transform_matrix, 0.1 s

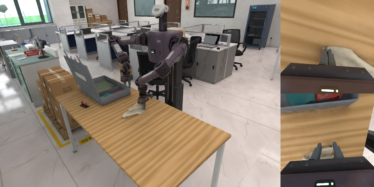R 353 -177 968, 0 0 -100, -100 0 0, 35. L 335 29 817, -1 0 -100, 98 22 -1, 3. Base. Camera 1232 1124 1674, -56 -70 -44, -77 64 -5
right matrix: -0.003 -1.000 0.000 0.353 -1.000 0.003 0.000 -0.177 0.000 0.000 -1.000 0.968; gripper: 0.035
left matrix: -0.216 0.976 -0.007 0.335 0.976 0.216 0.004 0.029 0.005 -0.006 -1.000 0.817; gripper: 0.003
base: 0.000 0.000 0.000

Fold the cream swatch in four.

right matrix: 0.006 -1.000 -0.001 0.350 -1.000 -0.006 0.001 -0.165 -0.001 0.001 -1.000 0.964
left matrix: -0.191 0.982 -0.008 0.333 0.982 0.191 0.005 0.044 0.006 -0.007 -1.000 0.828; gripper: 0.000
